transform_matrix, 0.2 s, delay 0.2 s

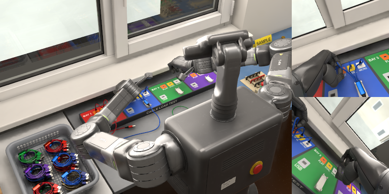R 598 -273 88, 32 -5 -95, 93 19 31, 5, tips 18 32 107, 18 62 108, 6 43 74, -10 40 66, -21 39 59. L 622 -54 43, 13 -36 -92, -99 -8 -11, 0, tips 17 -38 107, 19 -54 109, 6 -45 63, -10 -43 56, -22 -42 51. Base. Camera -482 551 1160, 64 -39 -67, -52 -85 0
right matrix: -0.160 0.934 0.320 0.598 0.981 0.187 -0.054 -0.273 -0.111 0.305 -0.946 0.088; gripper: 0.005; thumb: 0.018 0.032 0.107; index: 0.018 0.062 0.108; middle: 0.006 0.043 0.074; ring: -0.010 0.040 0.066; little: -0.021 0.039 0.059
left matrix: 0.030 -0.991 0.129 0.622 -0.930 -0.075 -0.360 -0.054 0.367 -0.109 -0.924 0.043; gripper: 0.000; thumb: 0.017 -0.038 0.107; index: 0.019 -0.054 0.109; middle: 0.006 -0.045 0.063; ring: -0.010 -0.043 0.056; little: -0.022 -0.042 0.051
base: 0.000 0.000 0.000

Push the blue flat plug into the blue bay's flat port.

right matrix: -0.160 0.933 0.321 0.598 0.981 0.187 -0.054 -0.273 -0.111 0.306 -0.946 0.088
left matrix: 0.030 -0.991 0.128 0.621 -0.928 -0.075 -0.364 -0.054 0.370 -0.108 -0.923 0.039; thumb: 0.022 -0.065 0.084; index: 0.026 -0.027 0.084; ring: -0.011 -0.043 0.057; little: -0.021 -0.041 0.051
